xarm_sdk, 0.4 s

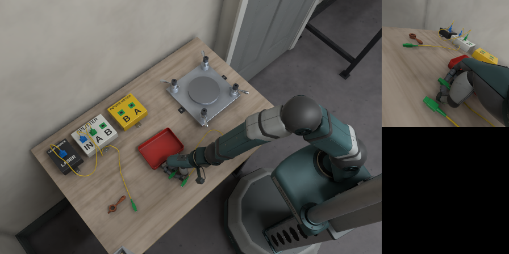R 302 510 -4, -19 29 -94, 79 62 3, 5, tips 18 32 106, 18 60 108, 6 43 74. Base. Camera -10 668 1199, 35 -24 -91, -45 -89 6
arm.set_servo_cartesian([302.0, 510.0, -3.5, 178.0, -19.9, 128.8])
arm.set_gripper_position(40)
arm.move_thumb(18.4, 32.2, 106.3)
arm.move_index(18.4, 60.3, 107.6)
arm.move_middle(6.4, 43.2, 74.2)
base.move(0.0, 0.0, 0.0)

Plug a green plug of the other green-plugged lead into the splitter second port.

arm.set_servo_cartesian([302.2, 510.3, -5.0, 177.9, -19.8, 128.7])
arm.set_gripper_position(2)
arm.move_thumb(18.7, 37.7, 103.8)
arm.move_index(19.8, 52.9, 104.6)
arm.move_middle(6.4, 43.3, 72.8)
base.move(0.1, 0.0, 0.0)
